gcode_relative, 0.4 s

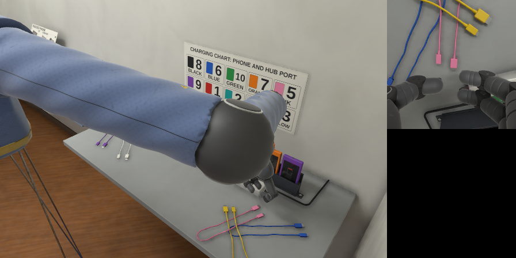R 702 -590 933, 11 -8 -99, 26 96 -5, 21, tips 0 -24 159, 15 20 160, -15 20 160. Base. Camera 39 -950 1661, 58 61 -54, 73 -69 1

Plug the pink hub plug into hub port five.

G91 G1 X5.0 Y-1.4 Z-8.1 A0.0 B0.7 C-0.7 S16.8
M100 (thumb) 0.0 4.8 -0.4
M100 (index) 0.0 -1.6 -0.6
M100 (middle) 0.0 -0.3 -0.5
